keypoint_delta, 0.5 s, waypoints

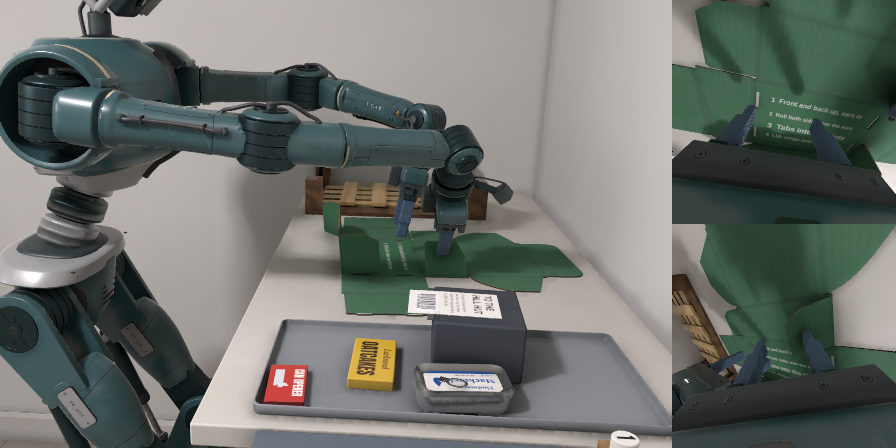R 195 346 1129, 0 84 55, -1 55 -84, 50. L 133 361 1247, -19 98 0, -3 -1 -100, 76. Base. Camera 410, 0 28 96, 100 -2 0

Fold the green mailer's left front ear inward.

R454446525498552448497514404 L455436565550496508491506422 B500500500
